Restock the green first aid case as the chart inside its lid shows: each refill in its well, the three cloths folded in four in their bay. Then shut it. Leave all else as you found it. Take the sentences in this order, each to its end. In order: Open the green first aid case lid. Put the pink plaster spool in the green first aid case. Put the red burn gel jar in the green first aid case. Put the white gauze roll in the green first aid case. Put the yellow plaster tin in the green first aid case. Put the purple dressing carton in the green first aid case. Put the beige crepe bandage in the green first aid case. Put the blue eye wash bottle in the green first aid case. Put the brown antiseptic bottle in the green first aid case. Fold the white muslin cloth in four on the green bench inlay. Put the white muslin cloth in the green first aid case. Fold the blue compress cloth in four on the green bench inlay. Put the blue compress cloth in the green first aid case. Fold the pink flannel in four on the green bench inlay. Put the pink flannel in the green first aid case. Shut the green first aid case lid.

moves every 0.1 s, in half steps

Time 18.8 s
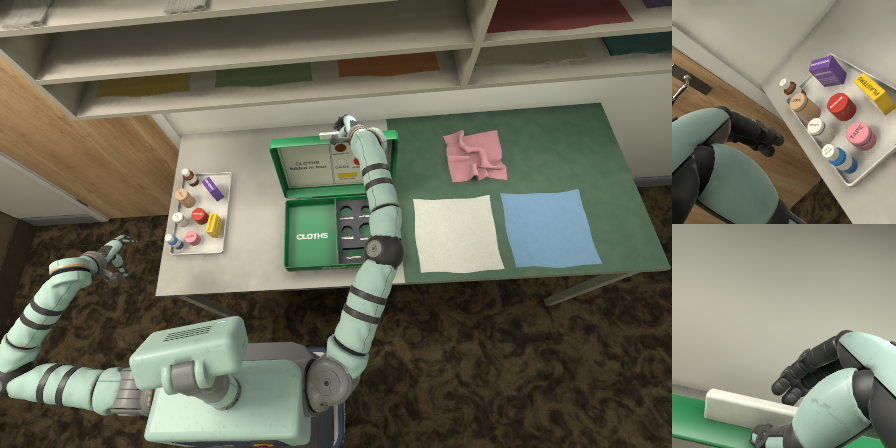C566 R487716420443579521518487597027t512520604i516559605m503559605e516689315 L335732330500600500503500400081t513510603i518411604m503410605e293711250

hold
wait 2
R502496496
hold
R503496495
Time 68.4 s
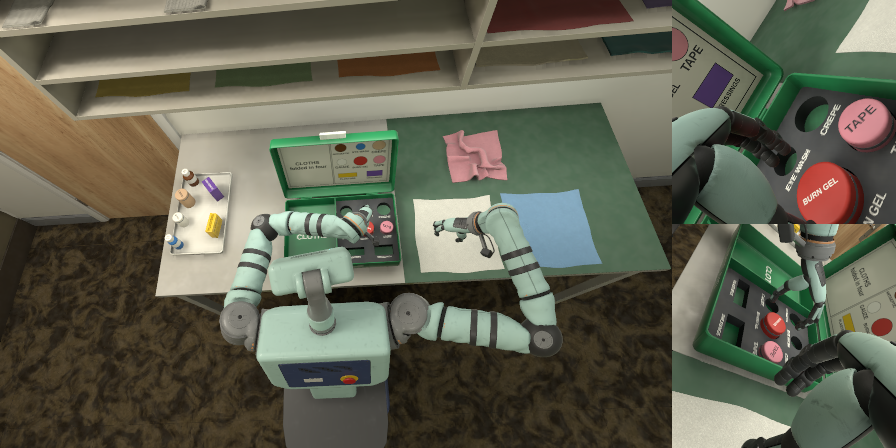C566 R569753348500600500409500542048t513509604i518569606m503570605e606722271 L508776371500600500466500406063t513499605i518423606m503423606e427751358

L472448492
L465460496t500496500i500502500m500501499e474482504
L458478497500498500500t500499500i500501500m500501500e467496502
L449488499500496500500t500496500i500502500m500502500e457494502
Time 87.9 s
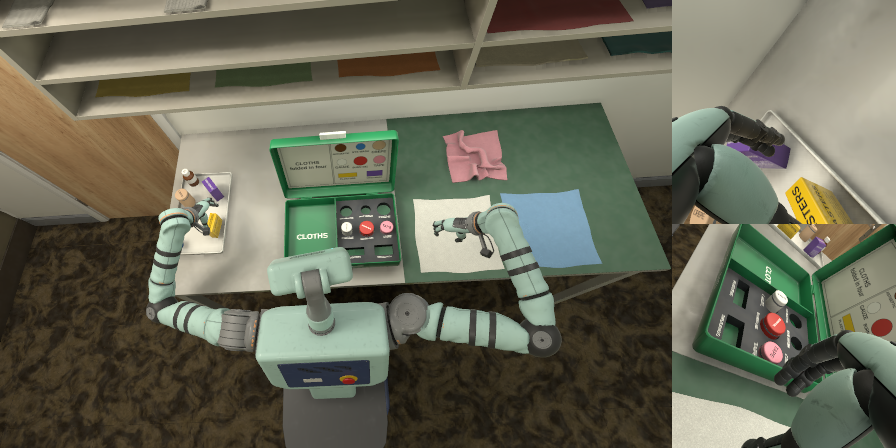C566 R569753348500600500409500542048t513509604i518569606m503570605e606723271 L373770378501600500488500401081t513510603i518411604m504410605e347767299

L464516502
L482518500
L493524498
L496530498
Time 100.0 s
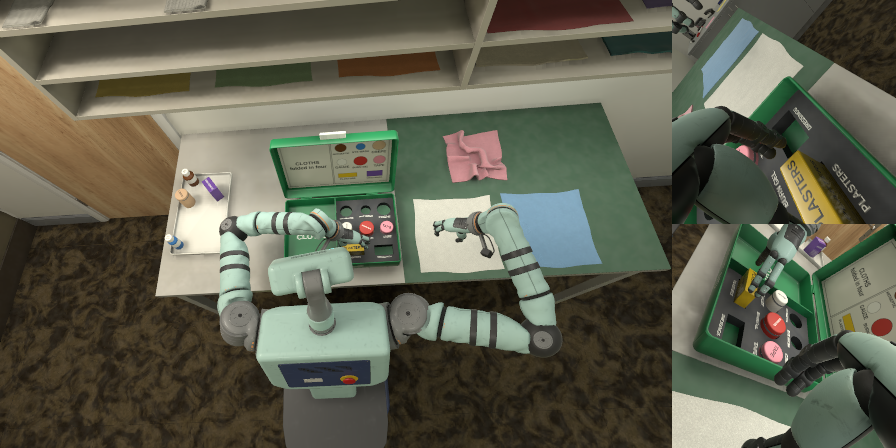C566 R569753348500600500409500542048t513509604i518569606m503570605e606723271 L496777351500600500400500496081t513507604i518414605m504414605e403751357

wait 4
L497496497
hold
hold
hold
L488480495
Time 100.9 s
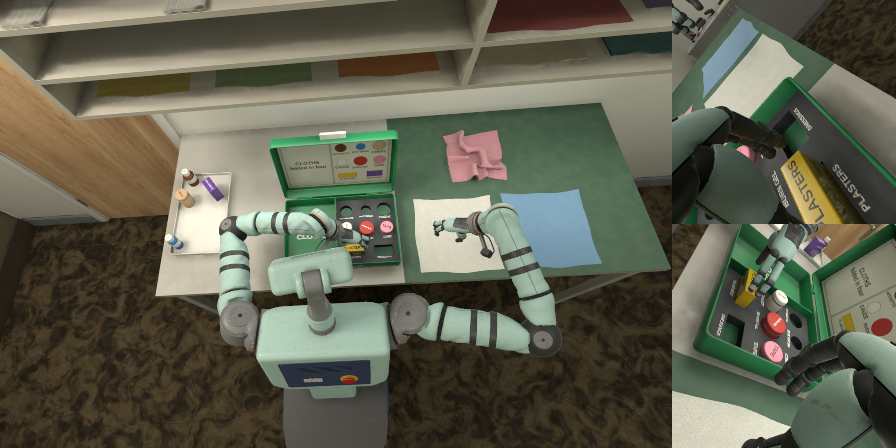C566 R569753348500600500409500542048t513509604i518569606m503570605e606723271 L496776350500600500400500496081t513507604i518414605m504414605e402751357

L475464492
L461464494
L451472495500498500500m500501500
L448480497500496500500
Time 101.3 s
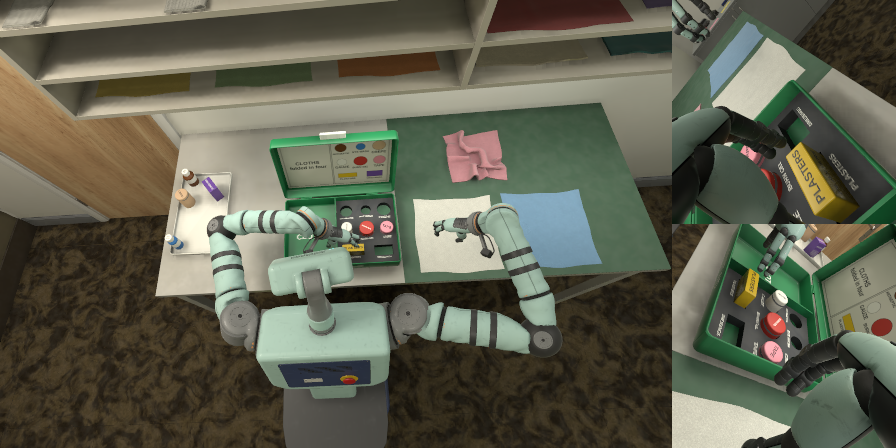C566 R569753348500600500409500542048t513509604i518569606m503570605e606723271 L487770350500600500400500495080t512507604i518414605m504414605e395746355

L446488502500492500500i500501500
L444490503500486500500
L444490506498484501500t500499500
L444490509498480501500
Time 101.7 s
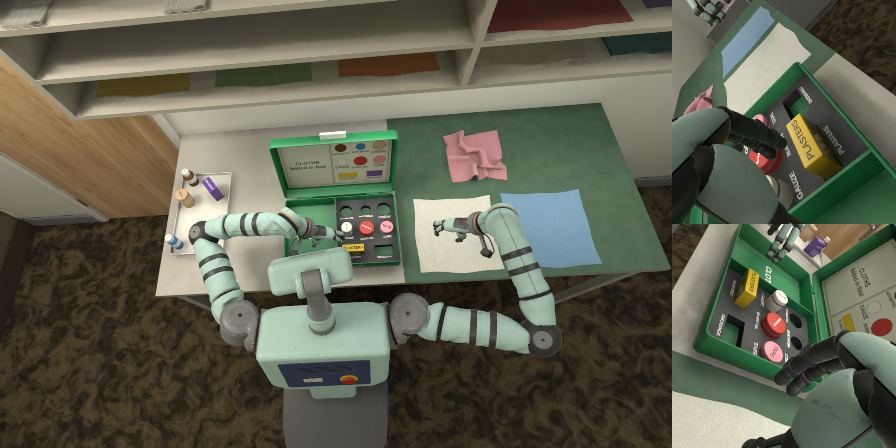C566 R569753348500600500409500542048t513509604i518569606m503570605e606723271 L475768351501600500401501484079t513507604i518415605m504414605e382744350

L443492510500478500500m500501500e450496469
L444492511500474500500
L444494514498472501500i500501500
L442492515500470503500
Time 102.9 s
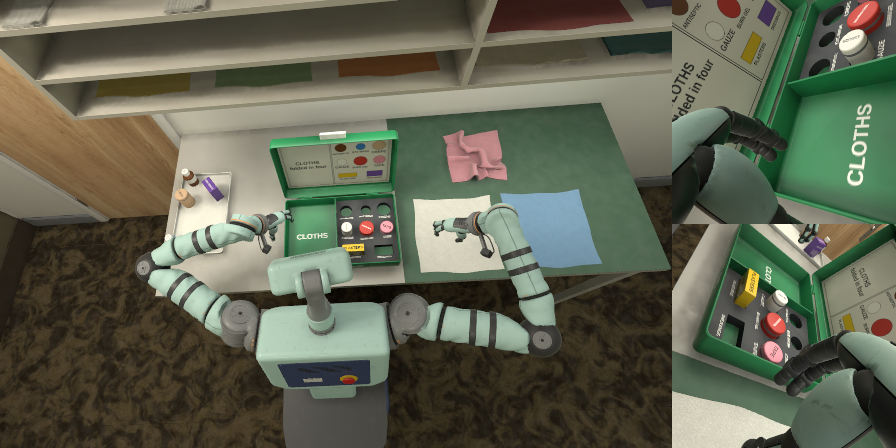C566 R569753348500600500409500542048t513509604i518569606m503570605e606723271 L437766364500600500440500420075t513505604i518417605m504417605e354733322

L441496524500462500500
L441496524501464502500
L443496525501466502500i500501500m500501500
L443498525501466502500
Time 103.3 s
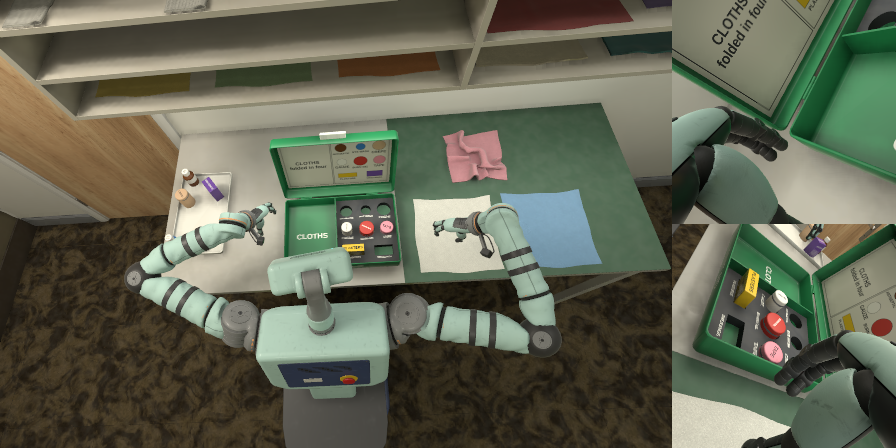C566 R569753348500600500409500542048t513509604i518569606m503570605e606723271 L424765370500600500464500407074t513504604i518418605m504417605e350729314

L443498525500468500500
L443496525500470500500
L440496528501468502500
L438498535501468502500
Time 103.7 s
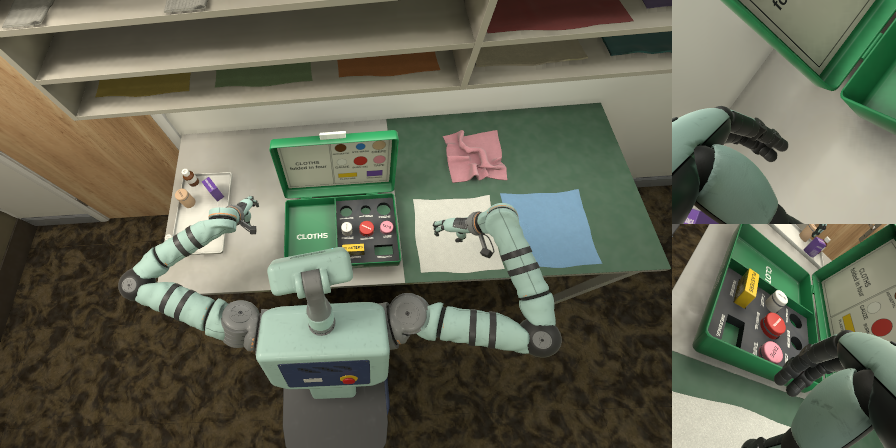C566 R569753348500600500409500542048t513509604i518569606m503570605e606723271 L411765377500600500488500401073t513504604i518418605m504418605e348727308

L434498543501466502500
L430500550501464502500
L429500553500464500500
L428500557501462502500
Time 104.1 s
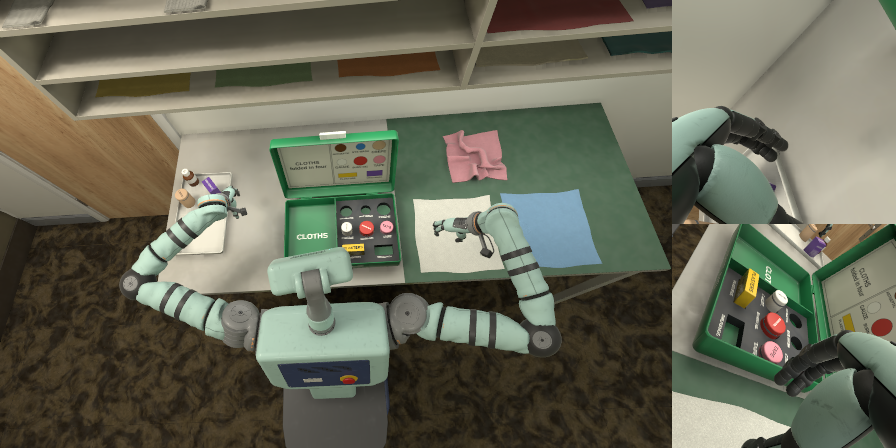C566 R569753348500600500409500542048t513509604i518569606m503570605e606723271 L395766389501600499516499401073t513504604i518418605m504418605e348728309

L426500558501462502500
L430500560501464502500
L432500559501464502500
L435500556501468502500
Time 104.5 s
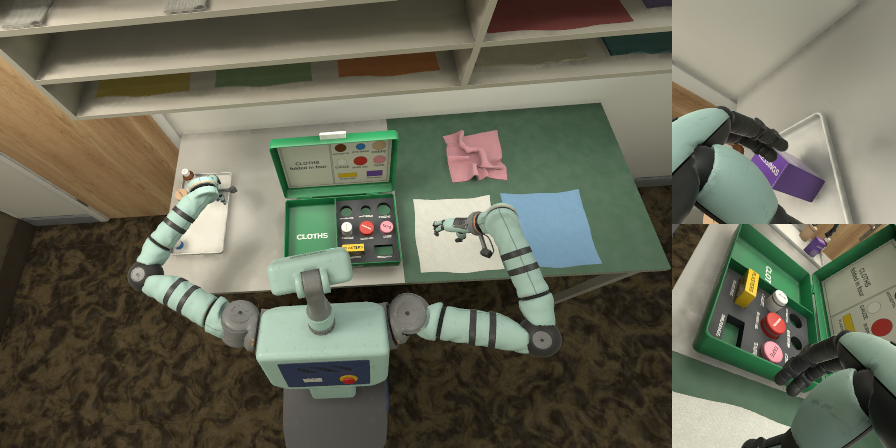C566 R569753349500600500409500542048t513509604i518569606m503570605e606723271 L379766402501600499543499410073t513504604i518418605m504418605e351731316

L441502554501470502500
L448502547503474503500
L456502541503478503500
L465504530501482502500
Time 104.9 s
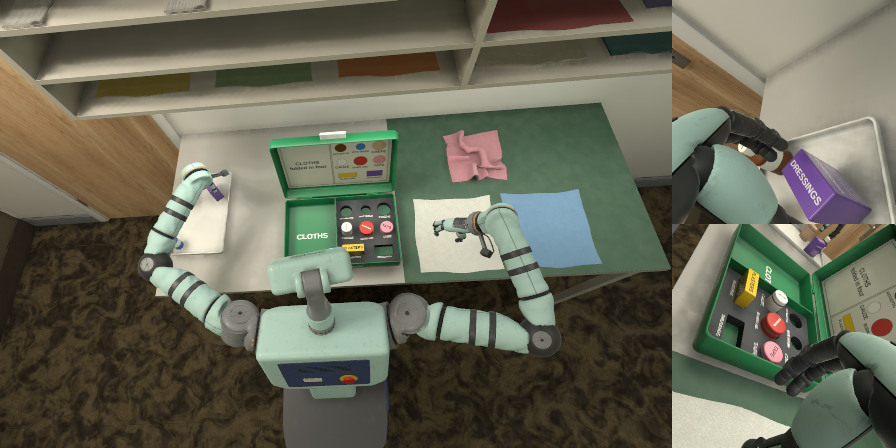C566 R569753349500600500409500542048t513509604i518569606m503570605e606723271 L368768413500600499559499419073t513504604i518418605m504418605e354734323

L473504521501488502500
L484508512501494502500
L491516502
L494532500
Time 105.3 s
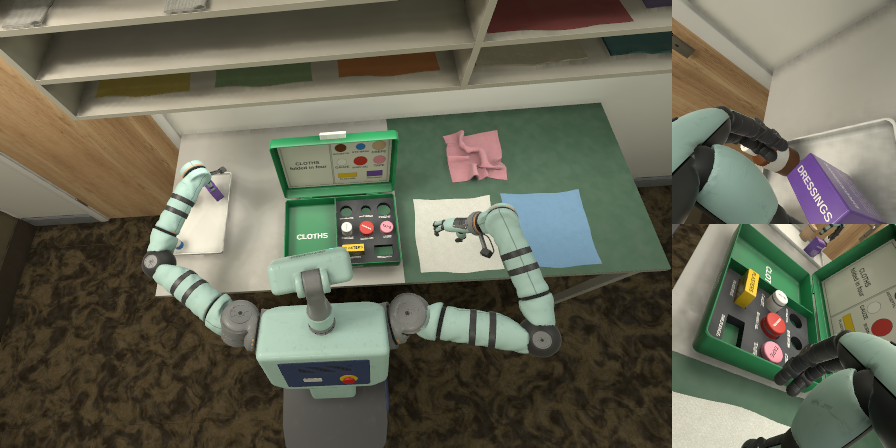C566 R569753348500600500409500542048t513509604i518569606m503570605e606723271 L364771415500600500563500422073t513504604i518418605m504418605e356736326

L496544498
L497540497
L499528498
L500514497
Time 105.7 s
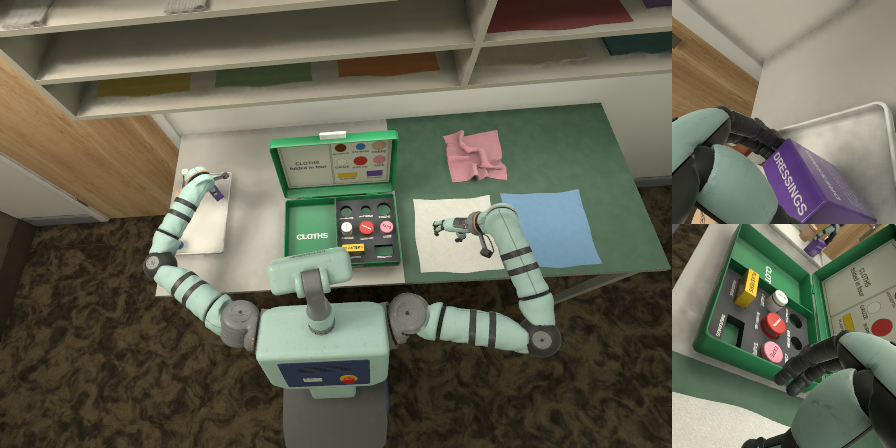C566 R569753348500600500409500542048t513509604i518569606m503570605e606723271 L364780415500600499563500422073t513504604i518418605m504418605e355740325

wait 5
L502496499
hold
hold
hold
Lt500493500i500505500m500505500
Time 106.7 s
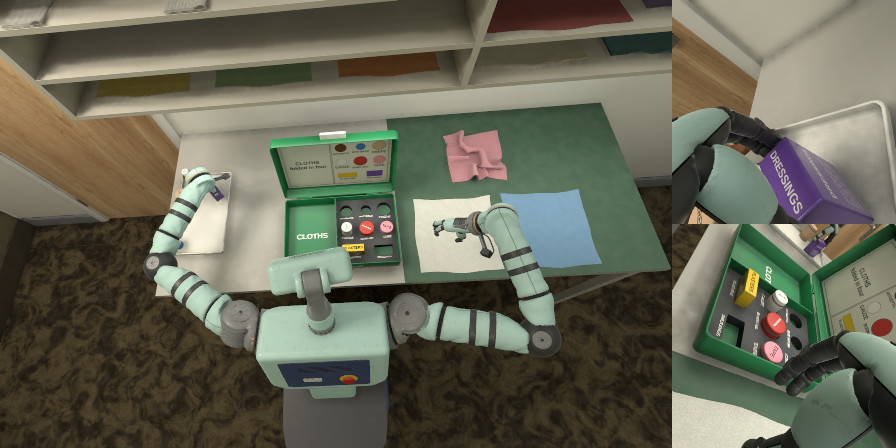C566 R569753348500600500409500542048t513509604i518569606m503570605e606723271 L364780415500600500563500422073t513504604i518418605m504418605e355740325

hold
Lt500494500m500505500
Lt500494500i500505500m500505500
Lt500494500i500505500m500505500
Lt500499500i500505500m500505500
Lt500495500i500501500m500501500
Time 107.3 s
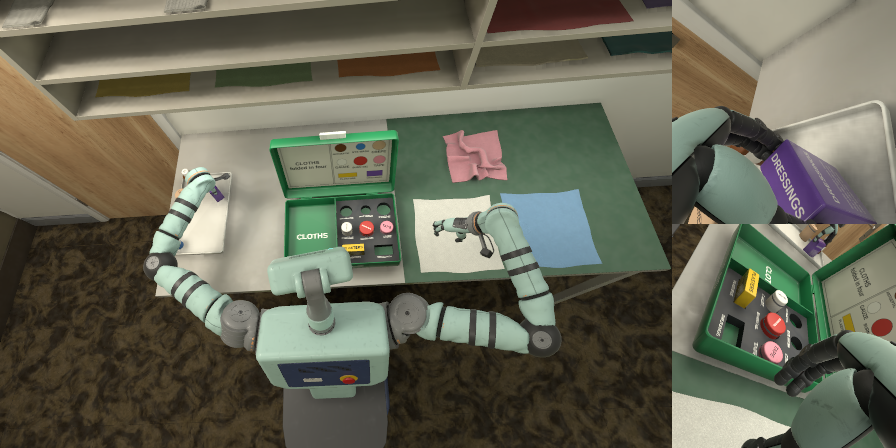C566 R569753348500600500409500542048t513509604i518569606m503570605e606723271 L364780415500600500563500422059t513497604i518425605m504425605e355740325

Lt500489500i500504500m500502500
Lt501483500i500507501m500503500
hold
Lt501485499i500510500m500506499
Lt500486499
hold
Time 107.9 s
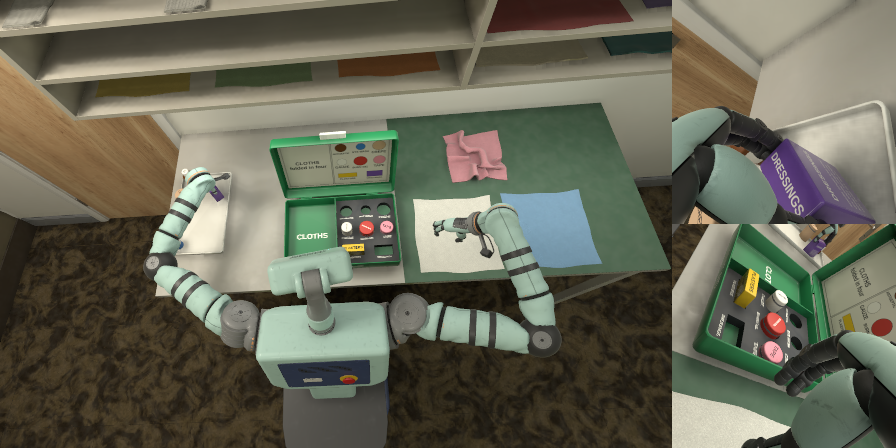C566 R569753348500600500409500542048t513509604i518569606m503570605e606723271 L364780415500600500563500422057t513494605i518425606m504425605e355740325

hold
L502474499
L502448499
L502426496
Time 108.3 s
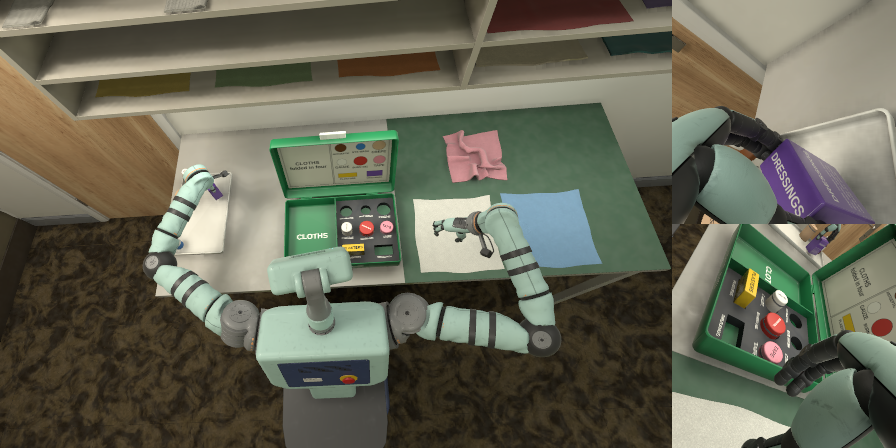C566 R569753349500600500409500542048t513509604i518569606m503570605e606723271 L364775415500600500562500422057t513494604i518425605m504425605e355738325

L503416495
L506434492
L506462492
L503482495
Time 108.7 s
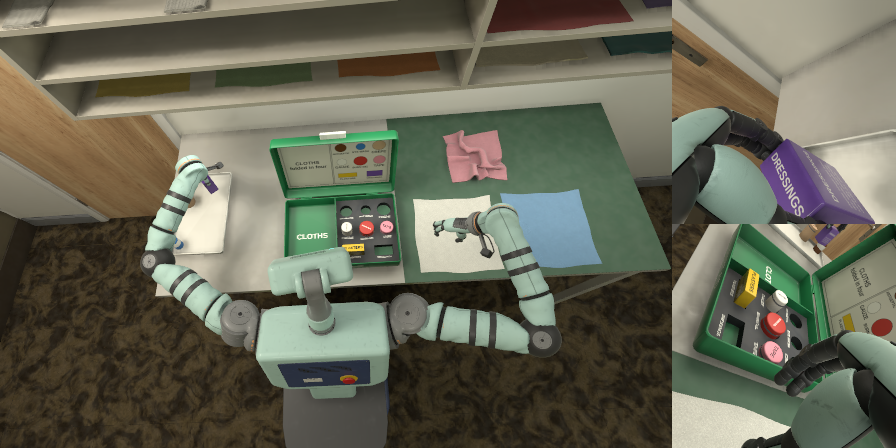C566 R569753348500600500409500542048t513509604i518569606m503570605e606723271 L365761414500600500562500422057t513494604i518425605m504425605e356733326

hold
hold
L511492485500506500500
L523486472500512500500
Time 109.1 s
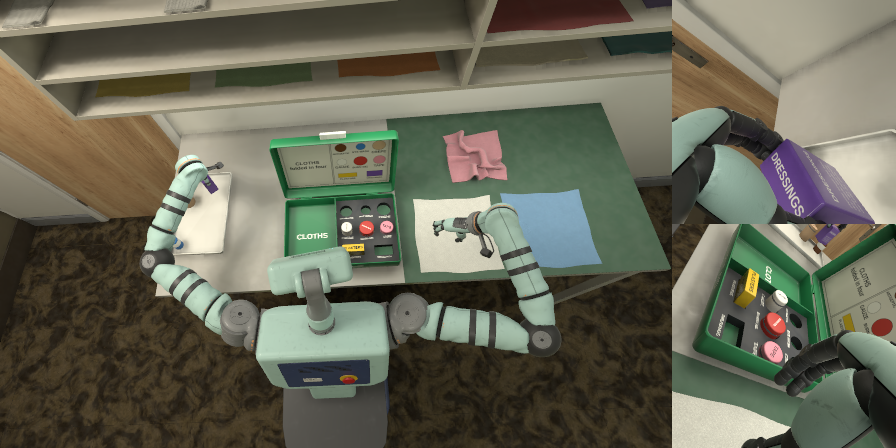C566 R569753349500600500409500542048t513509604i518569606m503570605e606723271 L366760413500600500561500421057t513494604i518425605m504425605e356733325

L533484461500518500500
L539486453500522500500
L545488448502526499500
L551488443499528498500
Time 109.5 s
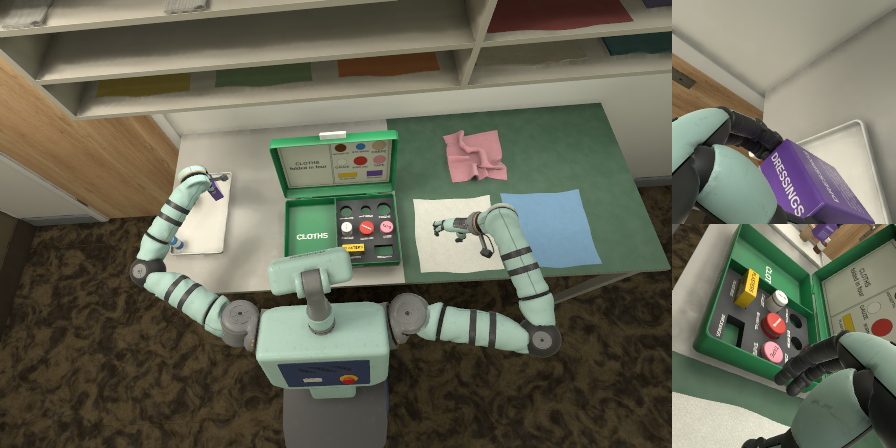C566 R569753348500600500409500542048t513509604i518569606m503570605e606723271 L375758403499600501547501412057t513494604i518425605m504425605e352730317

L556490439499532498500
L562490437499534498500
L566490435499536498500
L567492437499536498500
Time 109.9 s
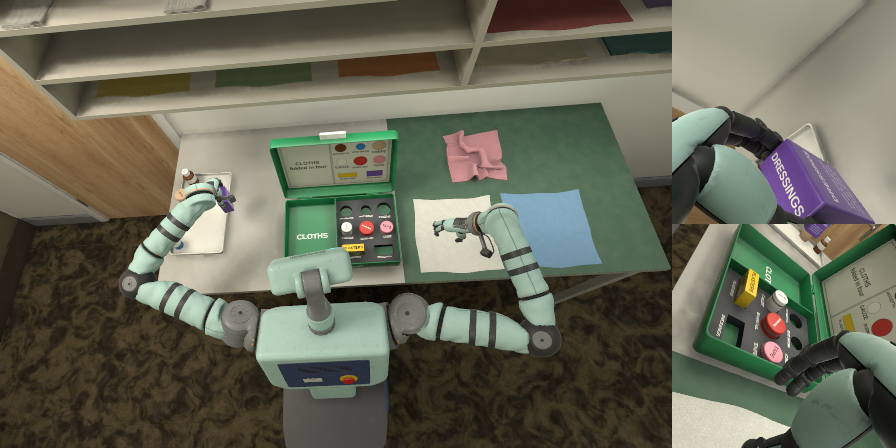C566 R569753348500600500409500542048t513509604i518569606m503570605e606723271 L388756390499600501523501403057t513494604i518425605m504425605e349727308

L568494439499536498500t501485499i499509500m500505500
L568494441499536498500
L568494447497536497500
L567496453497536497500
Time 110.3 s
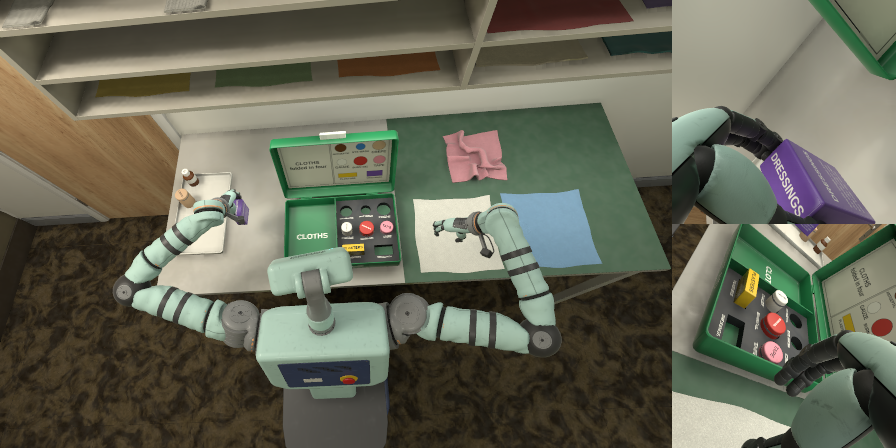C566 R569753348500600500409500542048t513509604i518569606m503570605e606723271 L404756377499600501496501400057t513494604i518425605m504425605e348724304

L565496460499534498500
L566496467499530498500e508504528
L570496471499530498500e510504536
L574496473499532498500e516512549
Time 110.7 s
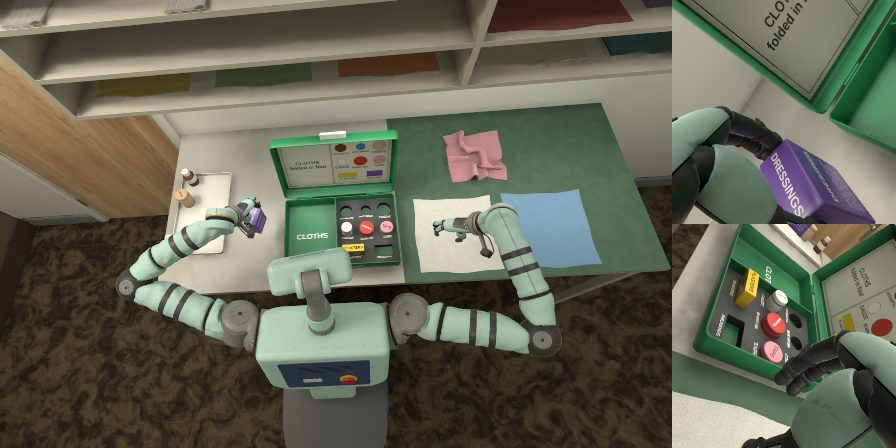C566 R569753348500600500409500542048t513509604i518569606m503570605e606723271 L419756370500600500472500404057t513494604i517425605m504425605e349724309

L578498475500534500500
L583498476500534500500
L588498477499534498500
L591496477499536498500
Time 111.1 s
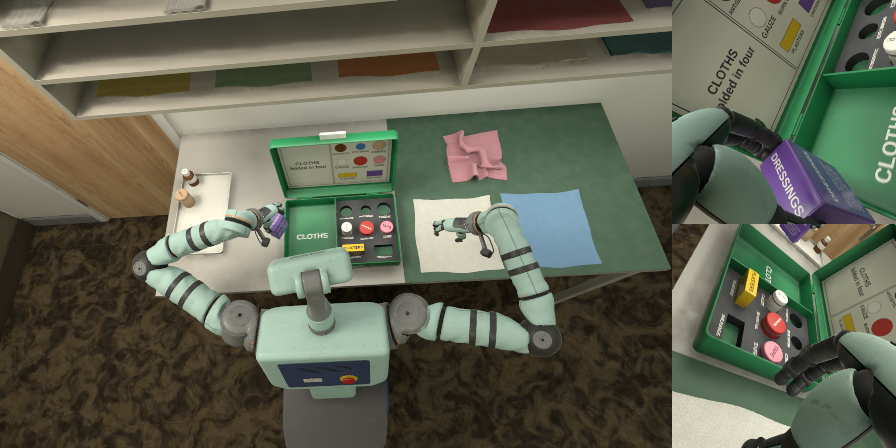C566 R569753349500600500409500542048t513509604i518569606m503570605e606723271 L437756365499600500448500414057t513494604i517425605m504425605e356728324

L594496477500536497500
L597498478500536497500
L598500479499536498500
L599498481502536499500
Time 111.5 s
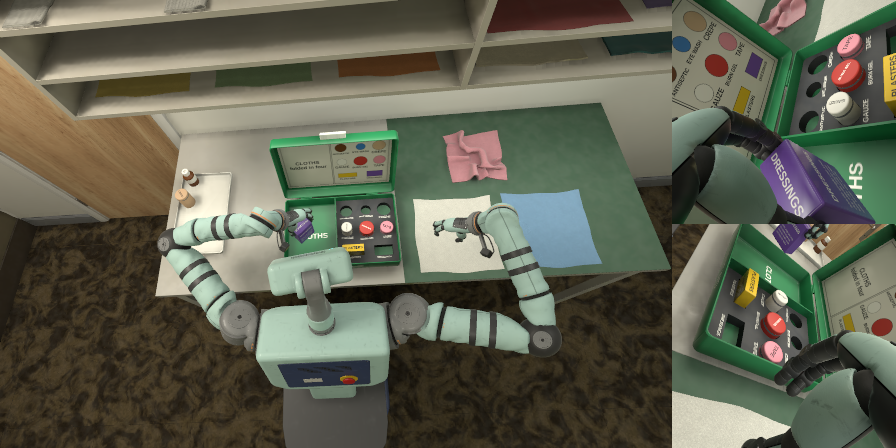C566 R569753348500600500409500542048t513509604i518569606m503570605e606723271 L459756360499600500427499432057t513494604i517425605m504425605e370730341

L599498481502536499500
L597498480500536497500
L595498482500534497500e589526548
L592500484500534497500
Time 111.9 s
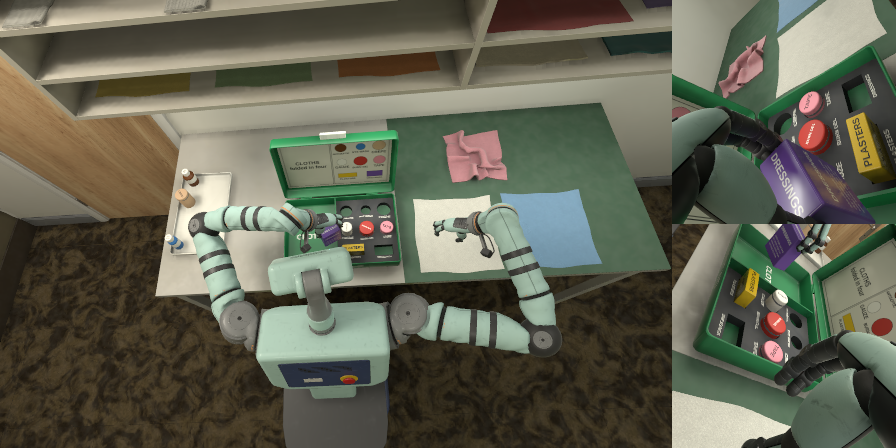C566 R569753348500600500409500542048t513509604i518569606m503570605e606723271 L481756356499600500411499455057t513494604i517425605m504425605e390733353

L590500486500532497500
L586500487500528497500
L580500489500526497500
L575500489502526499500
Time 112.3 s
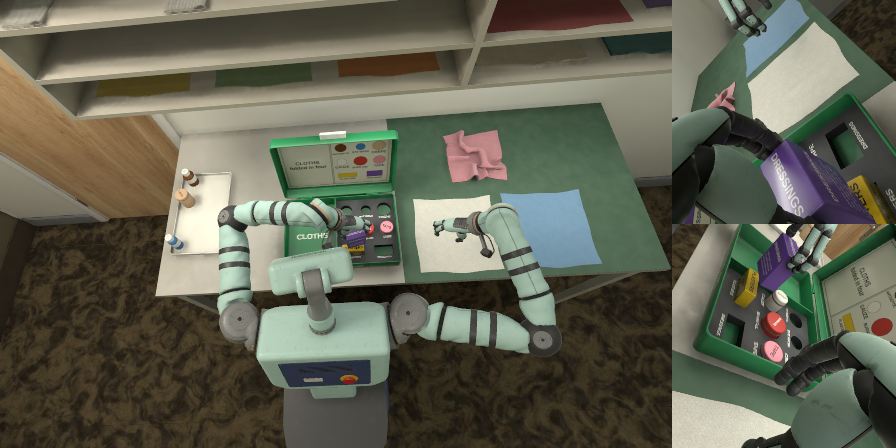C566 R569753348500600500409500542048t513509604i518569606m503570605e606723271 L501757353499600500403499476057t513494604i517425605m504425605e409736359

L569500491502522499500
L563500493500518497500e564522501
L553500494500516497500
L543502495500512497500
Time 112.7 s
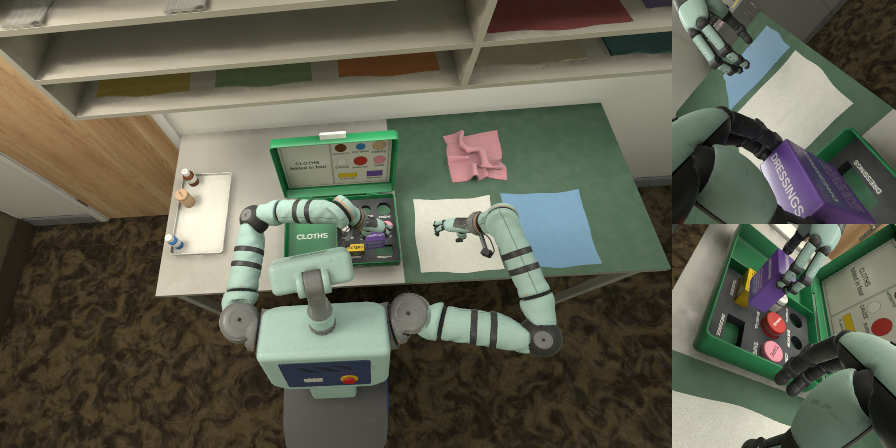C566 R569753348500600500409500542048t513509604i518569606m503570605e606722271 L516758352499600500400499492057t513494604i517425605m504425605e424738359

L534504497500508497500
L526506499502504499500
L517528498502502499500
L510552499
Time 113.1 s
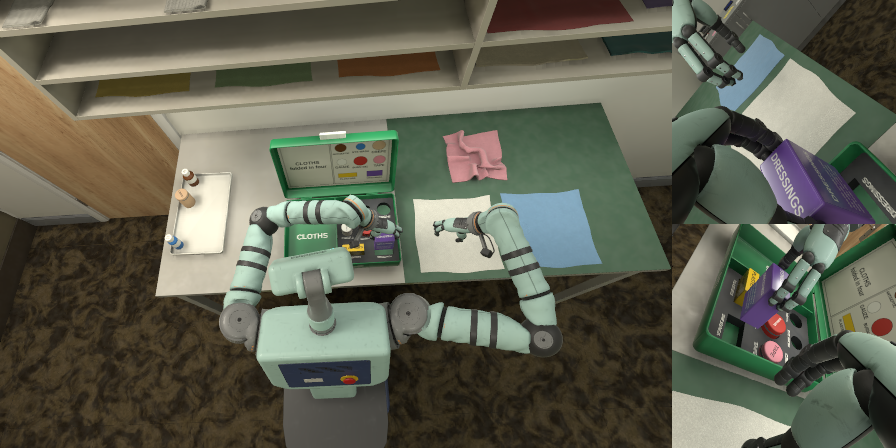C566 R569753348500600500409500542048t513509604i518569606m503570605e606722271 L522761352500600500400500496057t513494604i517425605m504425605e430741358

L504558499
L502548499
L500526497
hold
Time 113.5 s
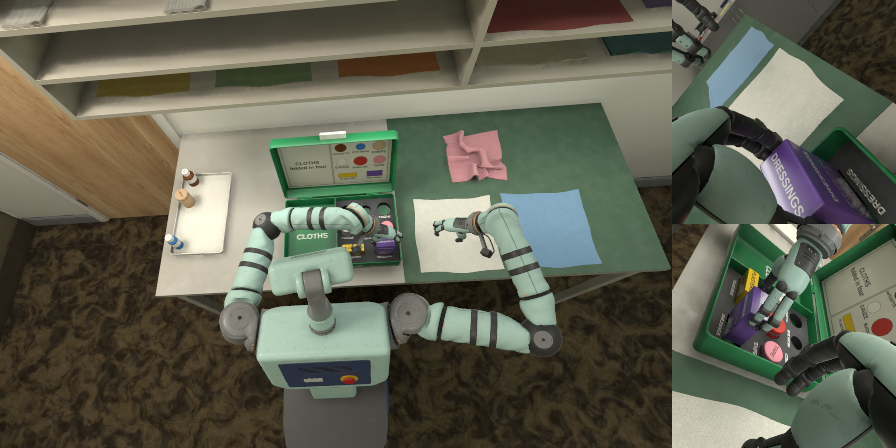C566 R569753349500600500409500542048t513509604i518569606m503570605e606722271 L523772352500600500400500496057t513494604i517425605m504425605e430748358

hold
hold
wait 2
L496498498
hold
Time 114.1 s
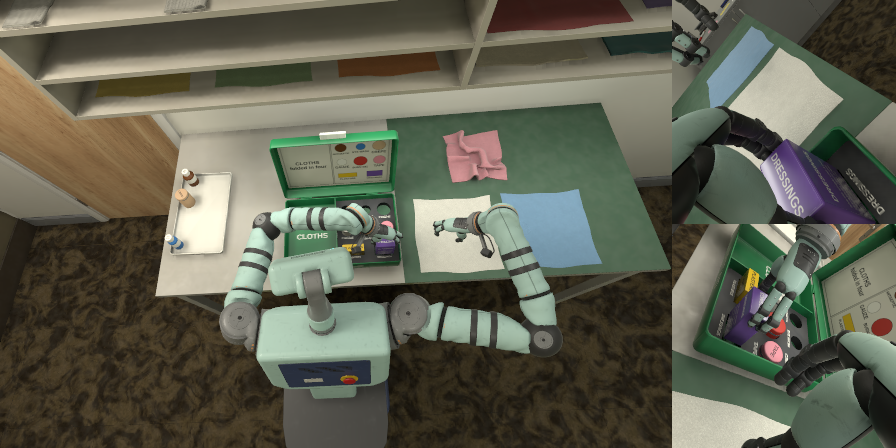C566 R569753348500600500409500542048t513509604i518569606m503570605e606722271 L523772352500600500400500496057t513494604i517425605m504425605e430749358

L496496498
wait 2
L499498498
L500500500
L498502501
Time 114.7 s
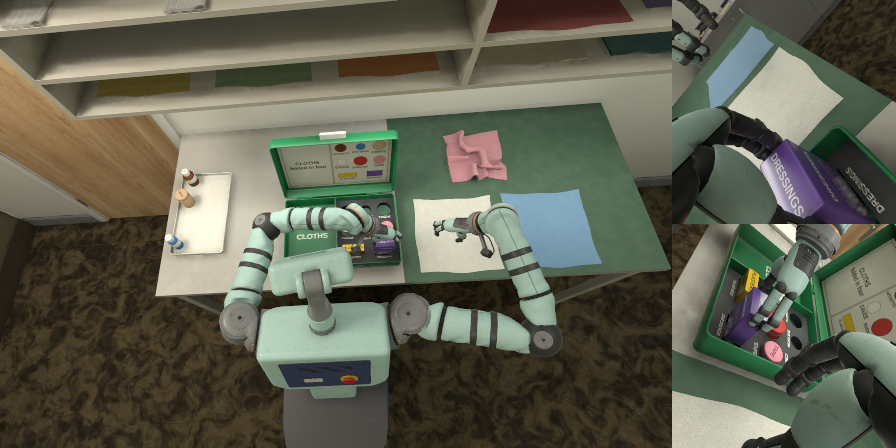C566 R569753348500600500409500542048t513509604i518569606m503570605e606722271 L523772352500600500400500496057t513494604i517425605m504425605e430749358

L497504500
L497506500
L497508497
L497510497
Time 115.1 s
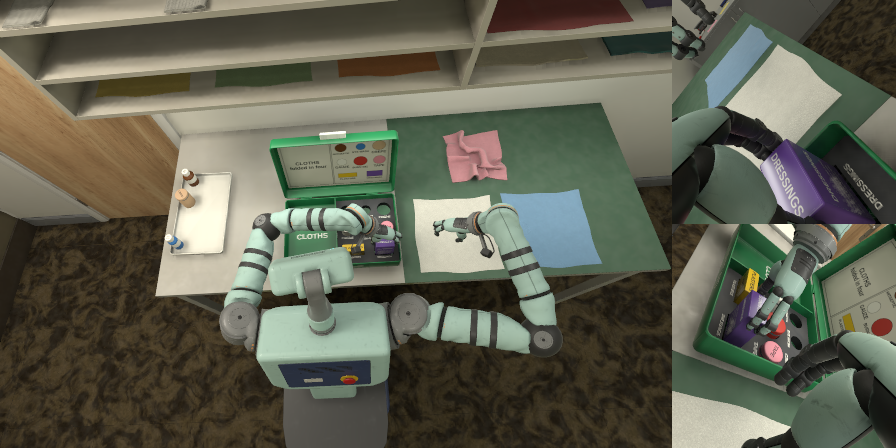C566 R569753348500600500409500542048t513509604i518569606m503570605e606722271 L523775352500600500400500496057t513494604i517425605m504425605e429750358

L499512498
L499516498
L497516497
L497512497
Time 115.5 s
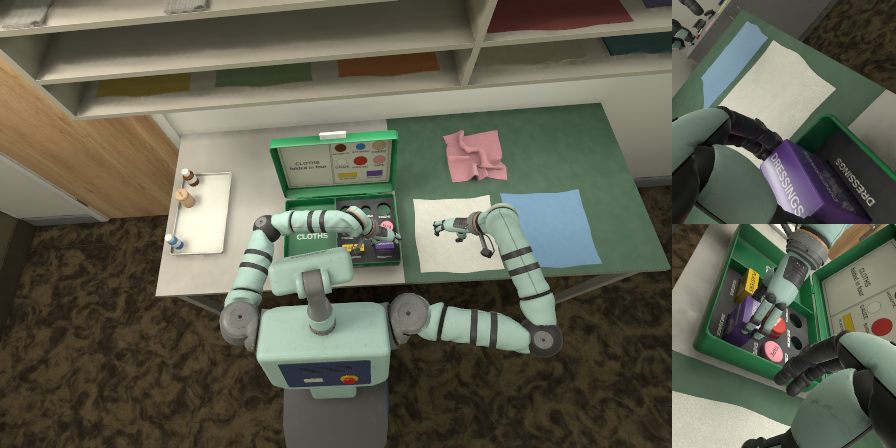C566 R569753348500600500409500542048t513509604i518569606m503570605e606722271 L523779352500600500400500496057t513494604i517425605m504425605e429753357

L499508498
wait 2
Lt500489500i500507500m500504500
Lt500496500i500502500m500501500
Lt500501500i500499500m500499500
Lt500501500i500499500m500499500
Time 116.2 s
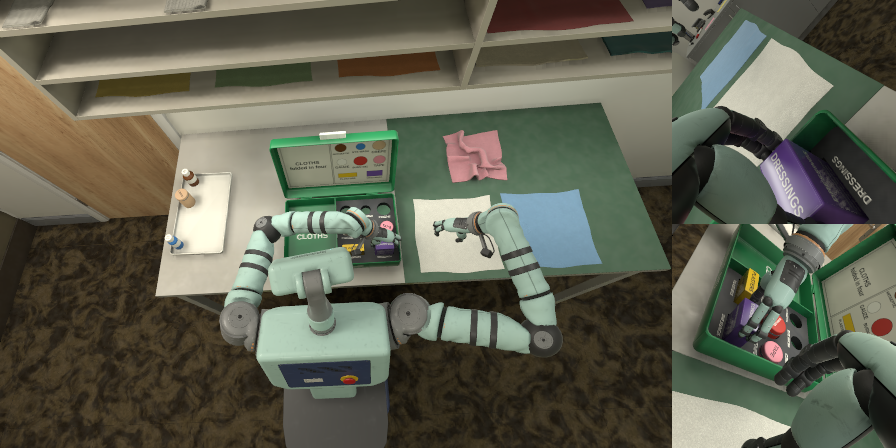C566 R569753348500600500409500542048t513509604i518569606m503570605e606722271 L523780352500600500400500496060t513496604i518424605m503424605e429754357

Lt500502500i500498500m500498500
Lt500502500i500498500m500497500
Lt500506500i500495500m500495500
Li500496500m500497500
Li500498500
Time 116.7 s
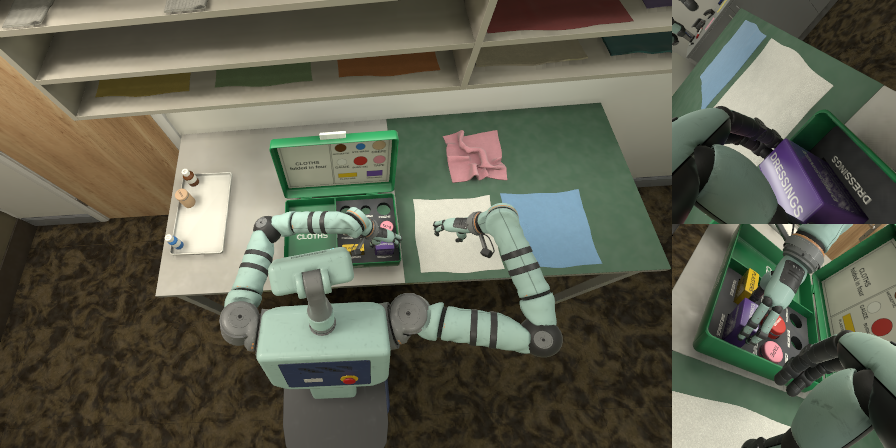C566 R569753348500600500409500542048t513509604i518569606m503570605e606722271 L523780352500600500400500496071t513502604i518419605m503419605e429754357

Lt500501500
hold
L497488497
L497478497
L499466498
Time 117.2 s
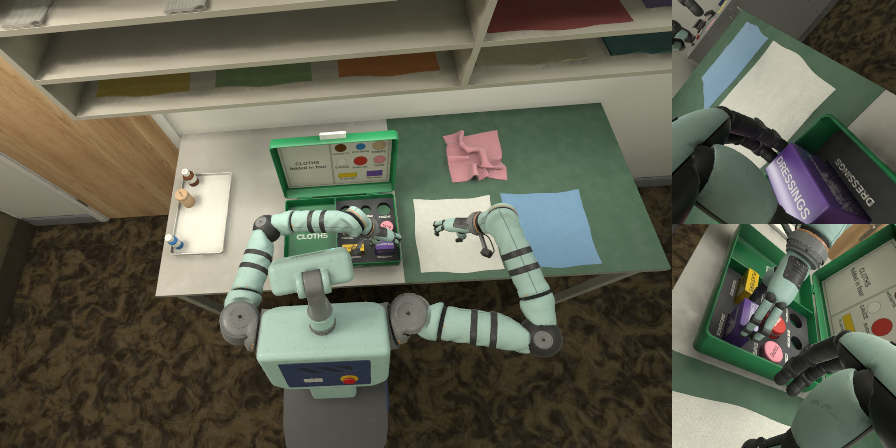C566 R569753348500600500409500542048t513509604i518569606m503570605e606722271 L523777352500600500400500496070t512502604i518419605m503419605e429753358

L499460498e507482502
L497472497
hold
L499496498
hold
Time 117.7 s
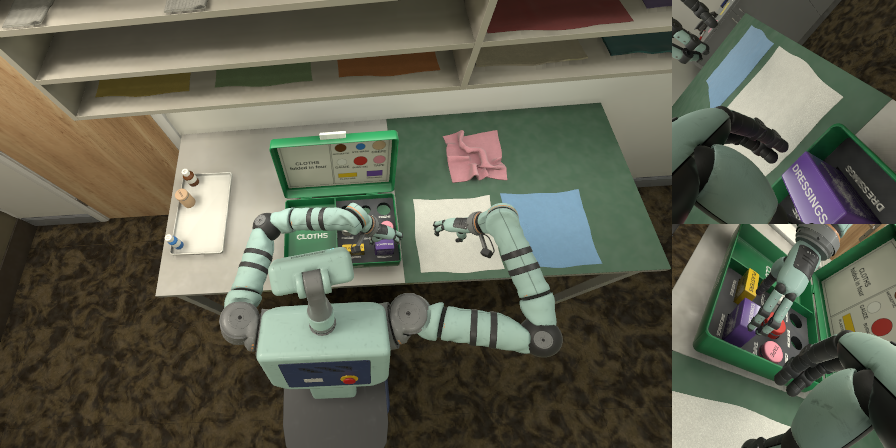C566 R569753348500600500409500542048t513509604i518569606m503570605e606723271 L523773352500600500400500496070t512502604i518419605m503419605e430750358

L497494497
L485484495
L468476493t500498500i500501500
L449478493500498500500t500499500
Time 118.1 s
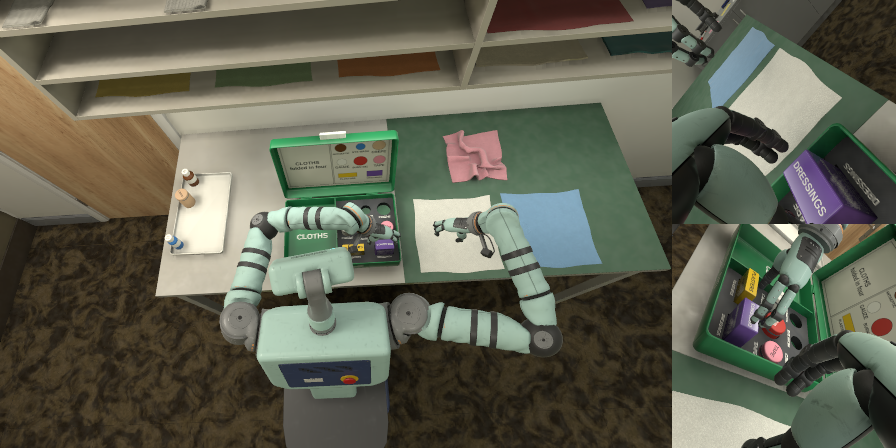C566 R569753348500600500409500542048t513509604i518569606m503570605e606723271 L520770352500600500400500496070t512502604i518419605m503419605e427748358

L435484495
L426488500500494500500m500501500
L425490501498488501500m500500499
L423492506498484501500m500501500
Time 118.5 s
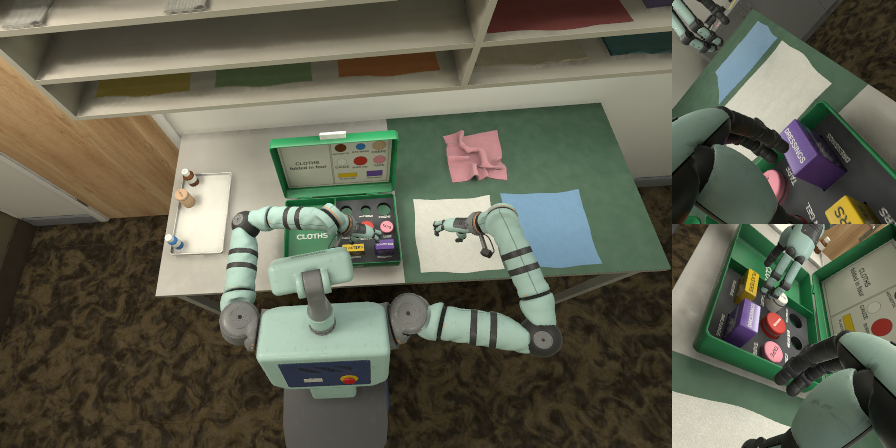C566 R569753349500600500409500542048t513509604i518569606m503570605e606723271 L504768352501600500400501491068t513501604i518420605m503420605e412746359

L423492508498482501500e427500489
L420492511498478501500t500499500i500501500m500501500e426500484
L418494512498474501500i501500500
L417494514498472501500t500495500i500503500m500502500
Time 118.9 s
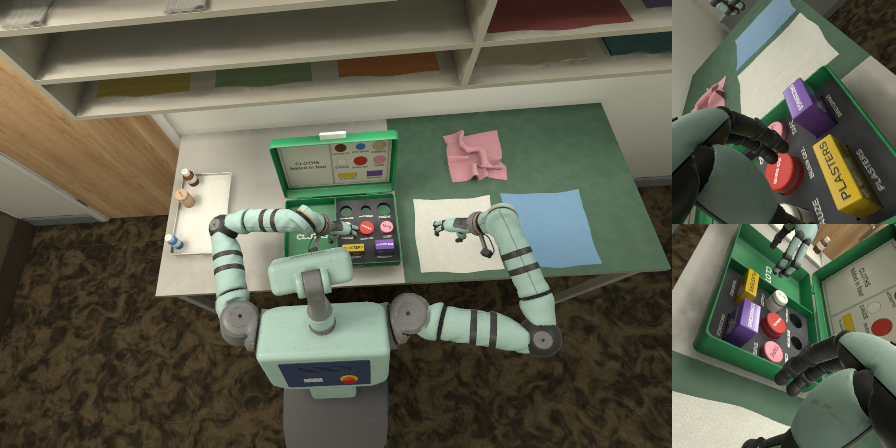C566 R569753348500600500409500542048t513509604i518569606m503570605e606723271 L487767354501600500403501474067t513500605i518421605m503421605e394745355

L415494515501470502500t500499500i500501500
L415494518501466502500
L416494519498464501500t500501500
L415494520498464501500
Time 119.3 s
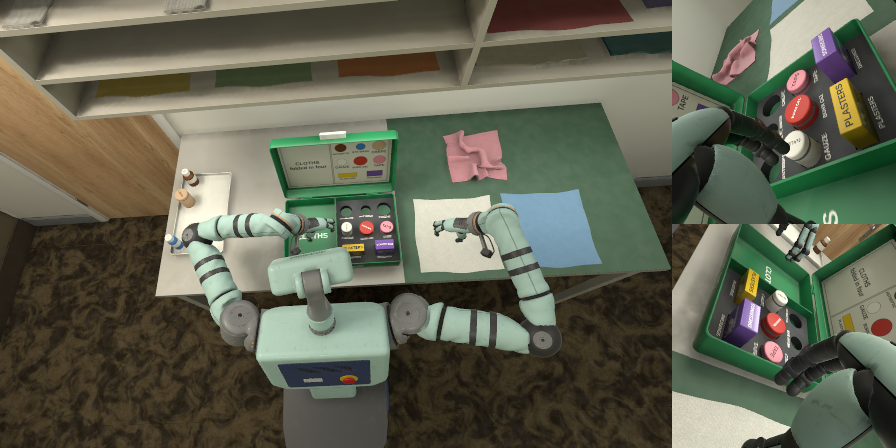C566 R569753348500600500409500542048t513509604i518569606m503570605e606723271 L468766359501600500413501451064t513499605i518422605m503422605e376742346

L413496522498464501500t500499500e434492448
L413496522498462501500i500501500m500501500
L413496522500462500500t500499500i499500500
L415496523501464502500t500496500i500503500m500502500
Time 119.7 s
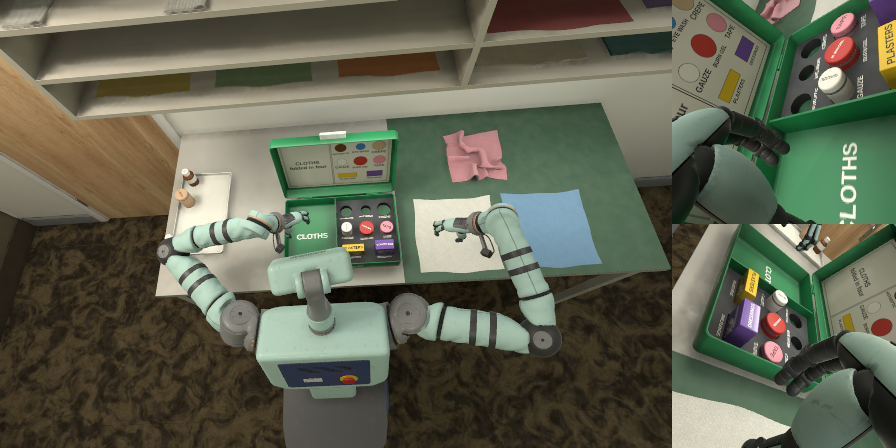C566 R569753348500600500409500542048t513509604i518569606m503570605e606723271 L449766364501600500430501428063t513498605i518422605m503423605e361738333

L415496523500464503500t500499500i500501500m500501500
L416496525498464501500t500496500i500503500m500502500
L416496525500464500500t500501500i500501500m500501500
L417498524501466502500
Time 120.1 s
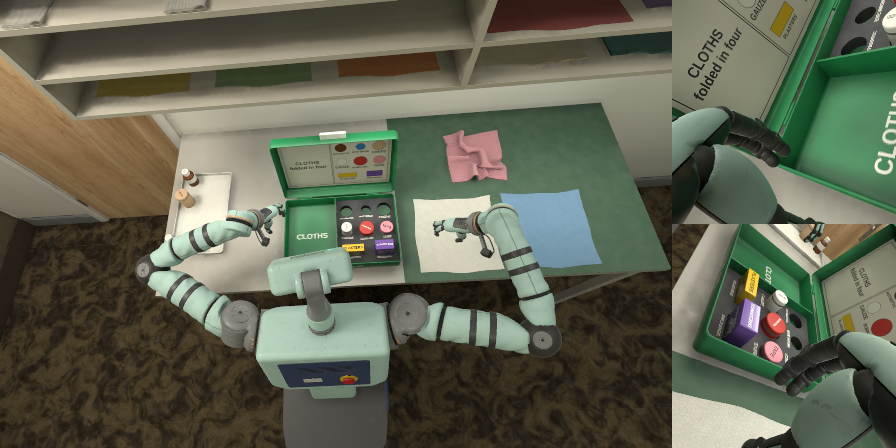C566 R569753348500600500409500542048t513509604i518569606m503570605e606723271 L431765370501600500453500412058t513496605i518425605m503424605e352734319

L419498522501470502500
L419496522501472502500
L417498524500472503500
L413498527500470500500
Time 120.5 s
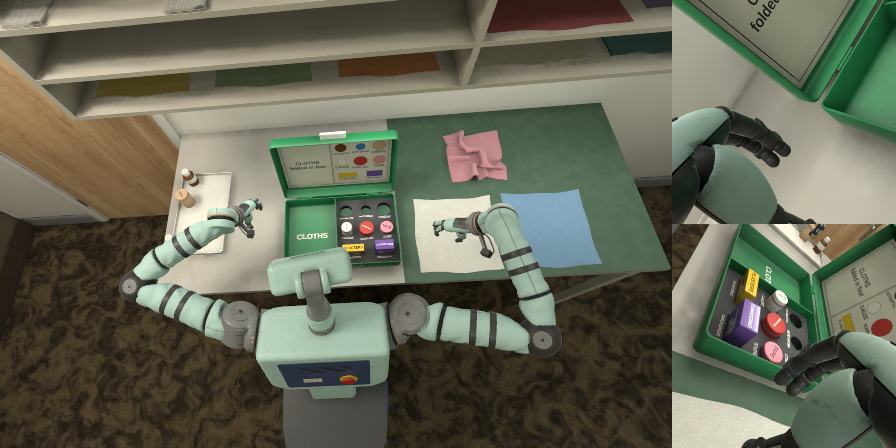C566 R569753348500600500409500542048t513509604i518569606m503570605e606723271 L412765375500600500474500403060t513497605i518425605m503424605e348729307

L410498530500470500500
L405498534501470502500
L402498537501470502500
L399500539501468502500
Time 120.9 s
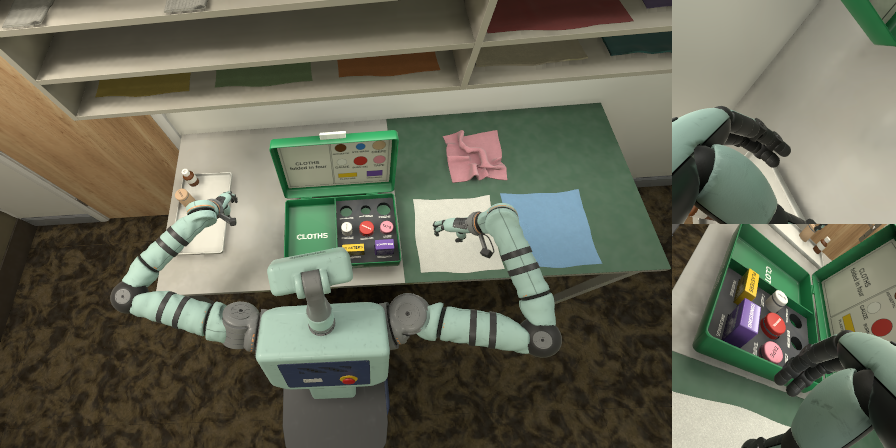C566 R569753348500600500409500542048t513509604i518569606m503570605e606723271 L391765383501600500497500400060t513497605i518425605m503424605e346725299

L399500542501468502500
L400500541501468502500
L402500542500468503500
L406500541500470503500
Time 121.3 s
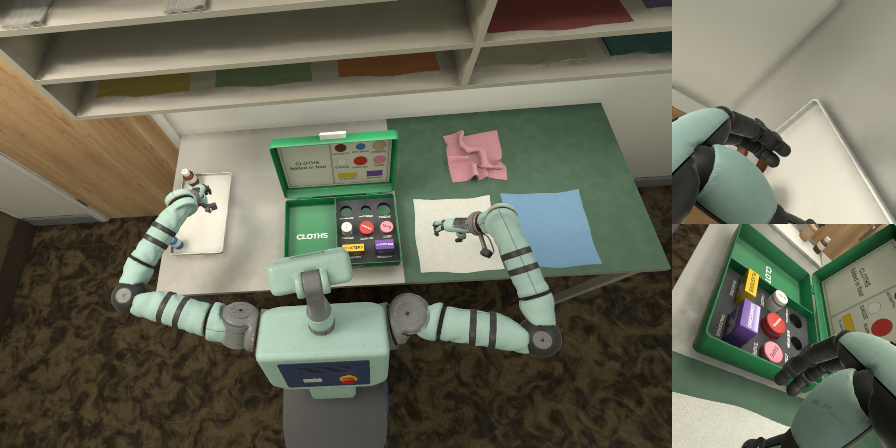C566 R569753348500600500409500542048t513509604i518569606m503570605e606723271 L369766393500600500521500402060t513497605i518425605m503424605e346727301

L412502539501472502500
L418504536501474502500
L425504533501478502500
L437504531501480502500
